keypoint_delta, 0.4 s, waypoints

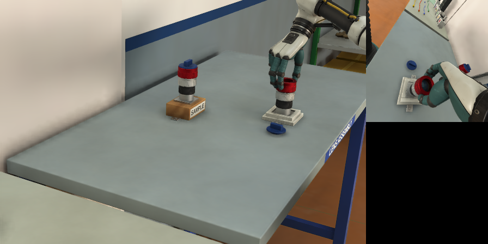R 309 469 1536, 0 100 0, -75 0 -66, 50, tips 16 14 124, 24 79 125, 7 79 125, -10 41 65, -21 39 59. Base. Camera 575, 2 36 93, 100 -4 0

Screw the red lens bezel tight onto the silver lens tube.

R500503500500500466505501534t504543487i498478495m499479493r500500498l500500498 B500500500
